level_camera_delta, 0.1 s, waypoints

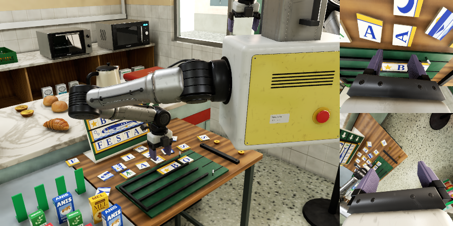R 302 153 1274, -3 98 20, 99 0 12, 94. L -53 640 1079, 0 100 0, 82 0 57, 61. Base. Camera 697, -1 39 92, 100 2 0

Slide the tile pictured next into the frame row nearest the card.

R500500501498500500500 L435510495500508500500 B500500500
